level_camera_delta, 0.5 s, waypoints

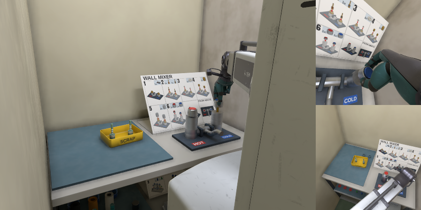R 290 266 1000, -1 100 0, 7 0 100, 33, tips 16 23 122, 23 70 123, 7 71 123, -8 29 64, -17 31 56. Base. Camera 433, 1 28 96, 100 -2 0

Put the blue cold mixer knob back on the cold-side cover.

R500523500500500500485t500514496i499494499m500492498r500499499l500500501
